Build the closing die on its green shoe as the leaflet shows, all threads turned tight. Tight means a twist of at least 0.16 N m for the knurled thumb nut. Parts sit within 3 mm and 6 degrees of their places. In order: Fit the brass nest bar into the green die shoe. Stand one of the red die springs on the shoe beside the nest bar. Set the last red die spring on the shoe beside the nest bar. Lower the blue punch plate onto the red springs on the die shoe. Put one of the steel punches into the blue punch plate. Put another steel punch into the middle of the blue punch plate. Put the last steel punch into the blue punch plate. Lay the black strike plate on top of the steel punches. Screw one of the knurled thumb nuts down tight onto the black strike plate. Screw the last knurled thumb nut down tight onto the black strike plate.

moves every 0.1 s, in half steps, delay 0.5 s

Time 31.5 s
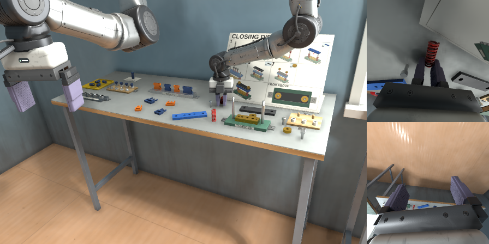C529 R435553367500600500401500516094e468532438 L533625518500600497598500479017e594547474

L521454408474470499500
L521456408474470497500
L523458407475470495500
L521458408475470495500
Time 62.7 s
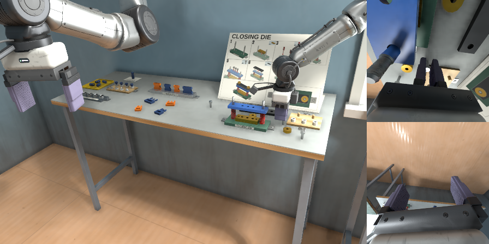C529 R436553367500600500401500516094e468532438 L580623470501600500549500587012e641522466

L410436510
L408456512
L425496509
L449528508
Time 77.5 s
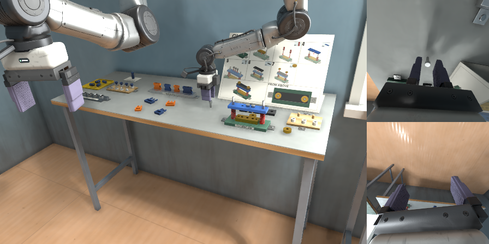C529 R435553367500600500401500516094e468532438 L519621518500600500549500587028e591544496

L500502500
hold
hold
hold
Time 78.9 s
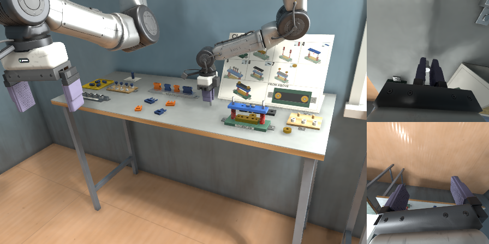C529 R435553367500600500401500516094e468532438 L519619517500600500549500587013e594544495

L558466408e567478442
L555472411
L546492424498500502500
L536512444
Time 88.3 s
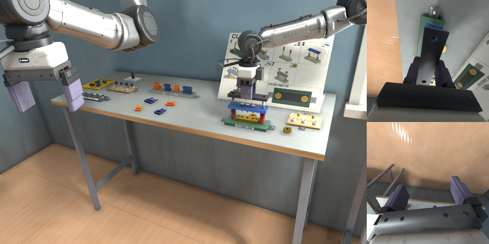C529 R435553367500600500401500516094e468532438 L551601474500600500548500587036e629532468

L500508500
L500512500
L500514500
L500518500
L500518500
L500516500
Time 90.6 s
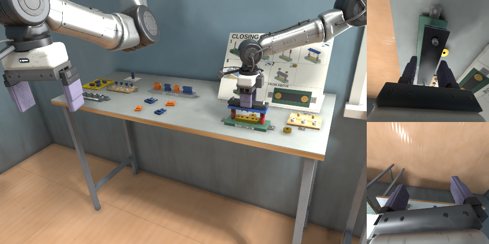C529 R436553367500600500401500516094e468532438 L551608474500600500549500587047e628534468

L559488463500468500500
L568508457500466500500
L568520457500464500500
L566528456500464500500
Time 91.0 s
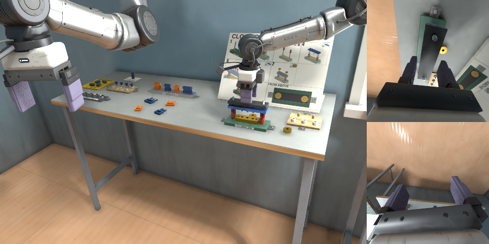C529 R435553367500600500401500516094e468532438 L552601473500600500546500589047e631531468

L564534458500466500500
L559540463500468500500
L549542469498470500500
L533542478498474500500
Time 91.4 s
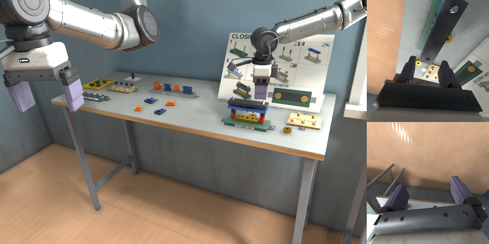C529 R436553367500600500401500516094e468532438 L564600466500600500524500597052e641523468

L519538488500480500500
L507528493500488500500
L505518497500492500500
L502510500
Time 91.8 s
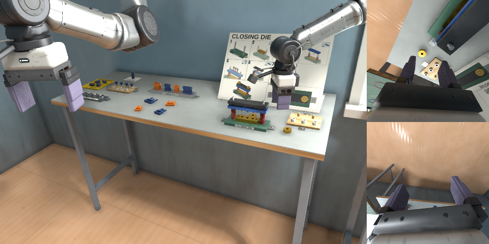C529 R436553367500600500401500516094e468532438 L577607458500600500499500600052e646518467

hold
hold
hold
hold
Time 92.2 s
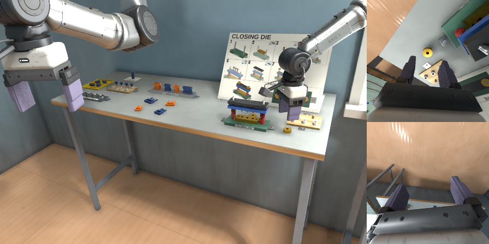C529 R435553367500600500401500516094e468532438 L581614455500600500486500599052e645519468

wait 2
L498512500500500500490
L498528500
L498548500
L500556500
L500546500
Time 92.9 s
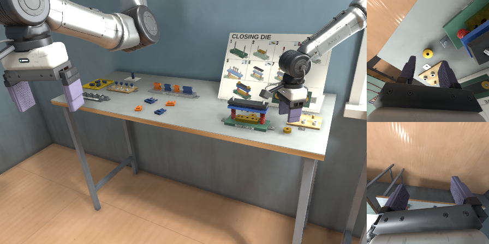C529 R435553367500600500401500516094e468532438 L581615455500600500485500599052e645519468

L500528500
L502514498
L500508500500500500460
L500504500500500500460
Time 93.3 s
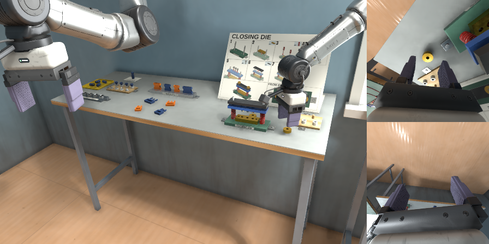C529 R436553367500600500401500516094e468532438 L581622455500600500485500599050e641524469

L500502500500500500467
hold
hold
L500490500
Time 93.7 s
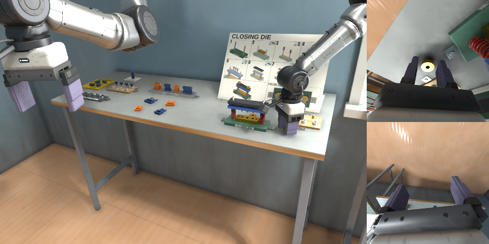C529 R436553367500600500401500516094e468532438 L581628455500600500485500599037e638525469

L500476500500496500500e511488494
L498460502500486500500
L495448503500478500500
L488442510500470500500
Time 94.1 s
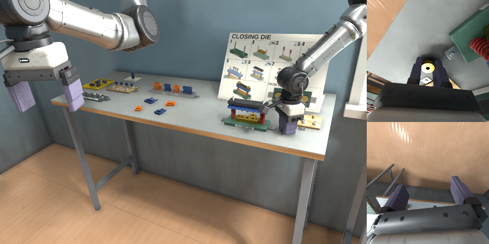C529 R435553367500600500401500516094e468532438 L581628455500600500485500599027e638526469

L481438514500466500500
L474440519500466500500
L469444522500466500500
L462450527500464500500
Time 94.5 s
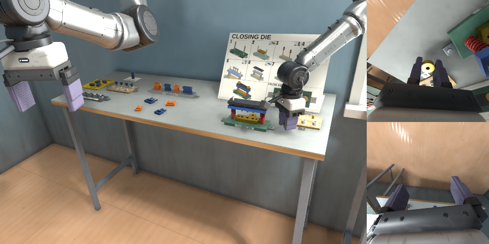C529 R436553367500600500401500516094e468531438 L580621455500600500476500597027e642522469

L458456528500464500500
L457462530500466500500
L459468528500470500500
L464482525500474500500
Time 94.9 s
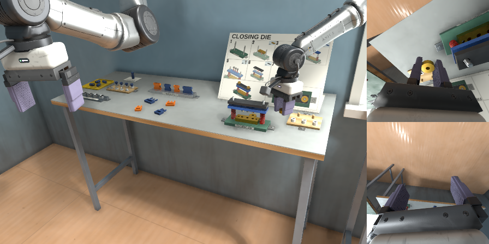C529 R436553367500600500401500516094e468531438 L575608459500600500453500588027e644520475

L472498519500480500500
L483510511500488500500
L495514503500494500500
L500510500
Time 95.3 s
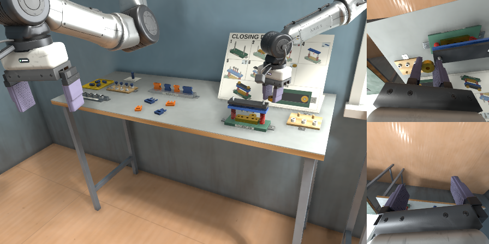C529 R435553367500600500401500516094e468531438 L567600465500600500433500574027e640523483

hold
hold
hold
hold
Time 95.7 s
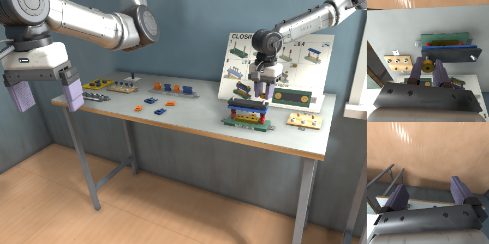C529 R435553367500600500401500516094e468531438 L563601467500600500425500566027e636525487

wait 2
L500502500
L500504498498498500500
L500508498
L500510500
L500512500
L500510500
L500508500
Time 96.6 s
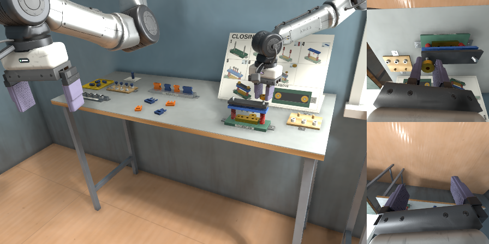C529 R436553367500600500401500516094e468531438 L563601467500600500425500566027e636526487

hold
hold
L500504500500524500500
L500504500500550500500
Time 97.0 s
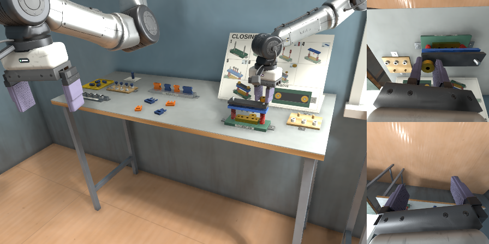C529 R435553367500600500401500516094e468531438 L563604467500600499425501566027e635526488

L500504500500580500500
L500502500500602500500e511500429
L500502500500614500500
L500502500500616500500
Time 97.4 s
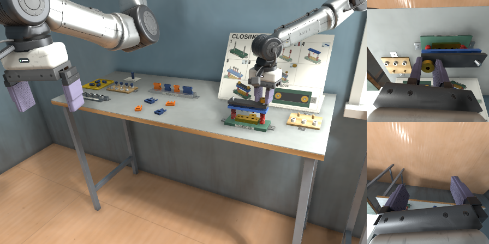C529 R436553367500600500401500516094e468531438 L563604467500600499429500570027e636526487

L500502500500616500500
L500502500500616500500
L500502500500616500500
L500502500500616500500
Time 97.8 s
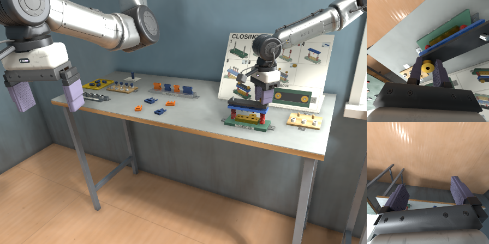C529 R436553367500600500401500516094e468532438 L563604467500600500488500599027e638526474

L500502500500614500500
L500502500498614500500e483496433
L500502500498616500500
L500502500500616500500
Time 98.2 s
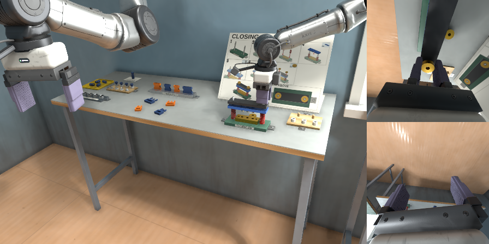C529 R436553367500600500401500516094e468532438 L563604468499600500565500576027e638525461

L500500500500616500500
L500500500500616500500
L500500500500616500500
L500500500498616500500
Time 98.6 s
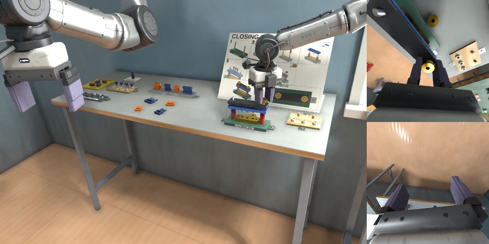C529 R436553367500600500401500516094e468532438 L563604468500600500600500504027e635524447

L500500498498614500500e462492445
L500500498500608500510e468494459
L500500500498574500509
L500500500498538500500
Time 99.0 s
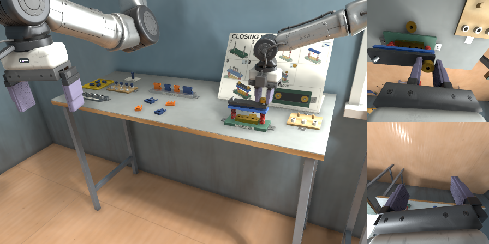C529 R436553367500600500401500516094e468532438 L563604468500600500569500428027e629523434

L500500500500514500500
hold
hold
hold
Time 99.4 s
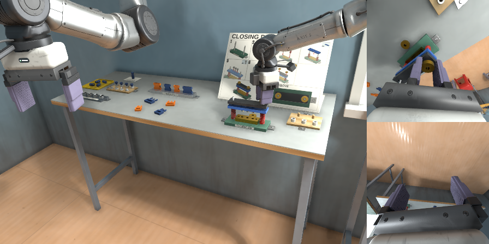C529 R435553367500600500401500516094e468532438 L563604468500600500504500400027e622522425

hold
L500500500500478500500
L500500500500450500500
L500500502500422500500
L500500500500402500500
L500500500500392500500
